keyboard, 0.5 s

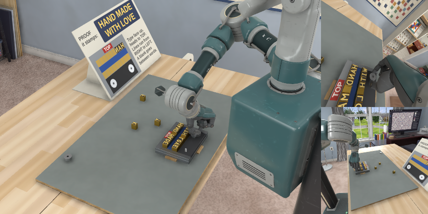R 119 835 1039, 2 100 3, 68 -3 73, 12, tips 12 27 124, 15 64 126, 7 44 71, -10 40 62, -21 39 56. Camera 885, 0 58 82, 100 0 0

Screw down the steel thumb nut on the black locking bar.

> r1 s1 q26 z5 thumb 0 -3 0 index 0 5 0 ring 0 0 2 little 0 0 1
